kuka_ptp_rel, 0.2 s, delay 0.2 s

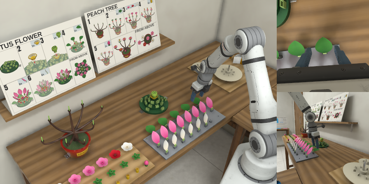R joints 40 33 112 9 25 -28, 473 -330 64, 17 -5 -98, -36 -93 -1, 60. Torso joints 453. Camera 59 990 1188, 40 -67 -63, -86 -52 1

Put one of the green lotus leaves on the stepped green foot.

PTP_REL {A1 -0.04, A2 0.34, A3 0.07, A4 0.02, A5 -0.69, A6 0.16}
